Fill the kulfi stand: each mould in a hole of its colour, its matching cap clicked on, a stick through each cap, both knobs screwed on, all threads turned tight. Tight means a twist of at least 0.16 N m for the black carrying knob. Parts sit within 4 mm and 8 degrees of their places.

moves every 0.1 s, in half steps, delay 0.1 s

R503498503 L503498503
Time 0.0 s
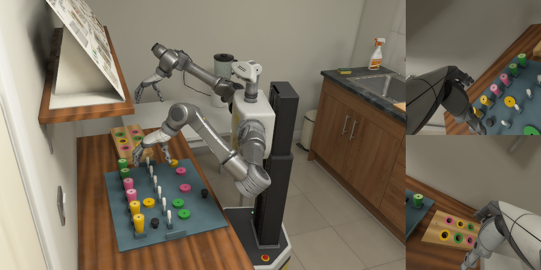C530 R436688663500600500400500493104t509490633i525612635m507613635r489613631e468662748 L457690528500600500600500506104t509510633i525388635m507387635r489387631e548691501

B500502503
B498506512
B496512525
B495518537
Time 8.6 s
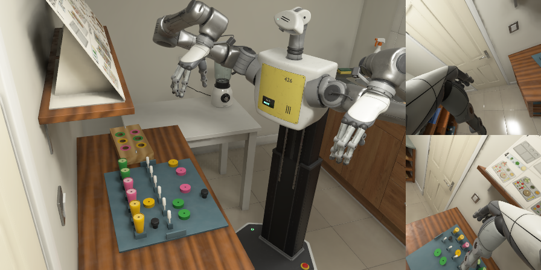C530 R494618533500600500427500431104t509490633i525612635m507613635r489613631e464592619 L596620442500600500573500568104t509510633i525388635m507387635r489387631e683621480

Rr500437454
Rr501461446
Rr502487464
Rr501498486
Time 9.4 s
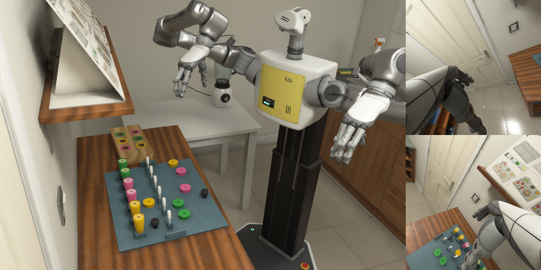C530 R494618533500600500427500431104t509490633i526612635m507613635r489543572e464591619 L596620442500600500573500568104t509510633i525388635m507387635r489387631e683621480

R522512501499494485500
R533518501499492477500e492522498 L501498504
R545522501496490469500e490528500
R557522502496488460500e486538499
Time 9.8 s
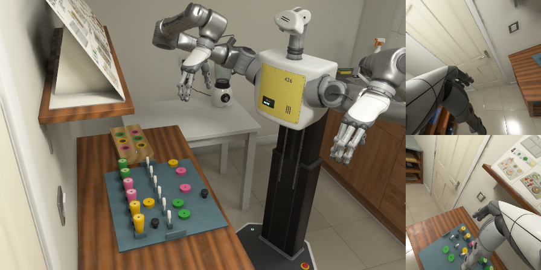C530 R499621532511599500430507429104t509490633i526612635m507613635r489544571e463594619 L596620442500600500573500568104t509510633i525388635m507387635r489387631e683621480

R569520504496488450500e484548501
R578514507496488442500e484554501
R584500510498490434500e484562501
R585484512498492424500e483570503
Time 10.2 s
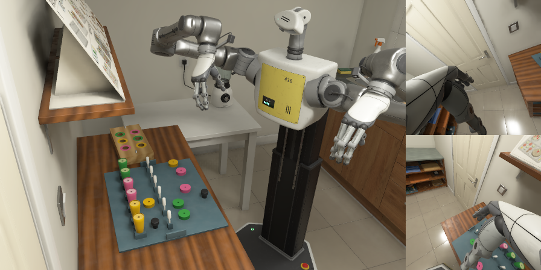C530 R514625532544590500443528423104t509490633i526612635m506613635r489544571e460603619 L596620442500600500573500568104t509510633i525388635m507387635r489387631e683621480

R579466513498494414500e481578510
R568442515500498406500e483582515
R546422514503504398500e486590516
R518404510509508391500e490596516
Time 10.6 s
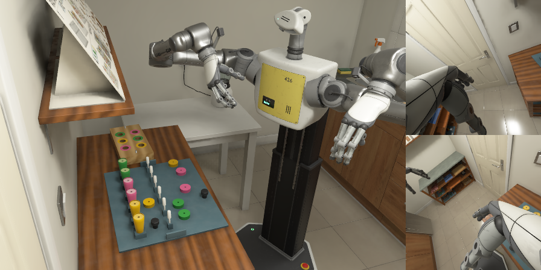C530 R533616534587550502471553421104t509490633i526612635m506613635r489544571e457617621 L596620442500600500573500568104t509510633i525388635m507387635r489387631e683621480

R483392504513512384500e493602521
R440390495518516379500e498608528
R390400487525520374500e504610531
R345424479531522372500e508610539
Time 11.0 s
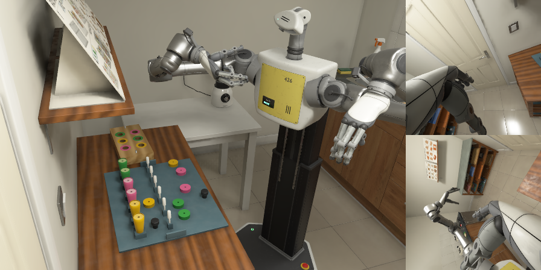C530 R531591534595471494516566427104t509490633i526612635m506613635r489544571e455637626 L596620442500600500573500568104t509510633i525388635m507387635r489387631e683621480

R307462473536522371500e514610542
R278510469541522368500e521610545
R263568468547522367500e528610549
R266628475553520366500e536610553
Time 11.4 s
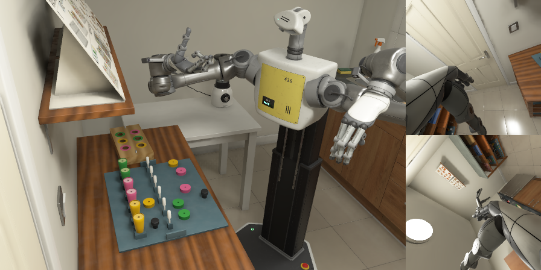C530 R482581525520410461565542437104t509490633i526612635m506613635r489544571e459663639 L596620442500600500573500568104t509510633i525388635m507387635r489387631e683621480

R284684485555516367500e541604556
R321718496556514373500e544594552
R390686499551512396500e542578525
R517466497490496518500t499490497i500499500m500498500e490480490
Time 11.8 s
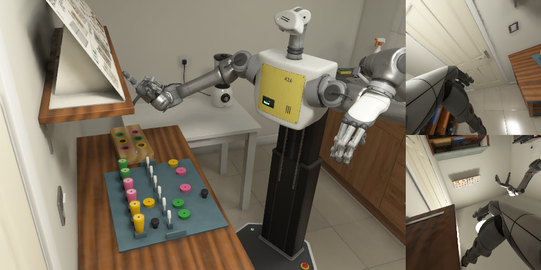C530 R439622522444451433577499436101t509495635i526612635m507613635r489544571e468682649 L598619443500600500573500568104t509510633i525388635m507387635r489387631e684621480

R565386502t500499500e475452484
Rm500499500e489480496
hold
R512486513500498502500
